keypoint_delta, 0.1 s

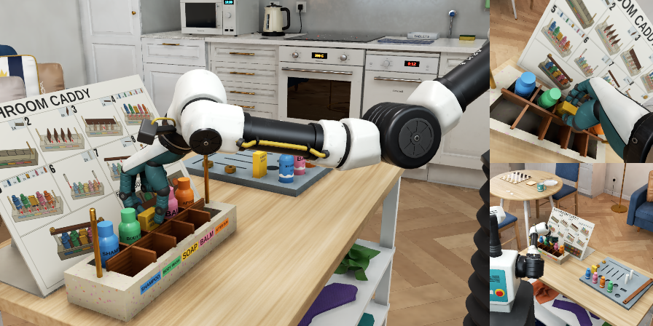R -162 345 764, 1 100 -1, -88 2 48, 25, tips 15 26 125, 24 67 126, 6 67 126, -10 41 65, -22 40 58. Base. Camera 429, 0 32 95, 100 1 0

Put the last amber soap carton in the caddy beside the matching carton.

R500496501496500502503500498t500500500i500500500m500501500r500499501l501500502 B500500500
